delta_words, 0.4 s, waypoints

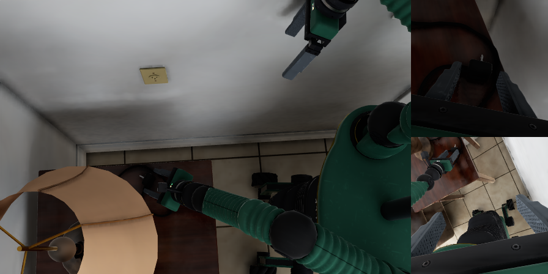R 188 888 409, -32 92 -22, 14 27 95, 110. L -149 1350 195, -60 75 28, 43 0 90, 56. Camera 1406, 1 97 24, 100 -1 0

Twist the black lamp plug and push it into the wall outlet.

R near 1 tipaway 0 L left 12 down 16 away 5 tipaway 0
